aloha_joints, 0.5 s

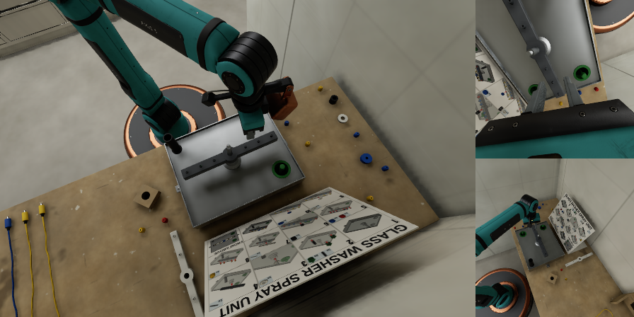R joints -38 -10 106 -1 84 -47, 447 304 179, 1 -1 -100, -100 7 -1, 35. Camera 725 220 712, -36 6 -93, 29 95 -6
[-0.671, -0.177, 1.847, -0.009, 1.468, -0.826, 0.32]

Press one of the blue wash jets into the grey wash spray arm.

[-0.890, -0.093, 1.843, 0.000, 1.387, -0.276, 0.32]
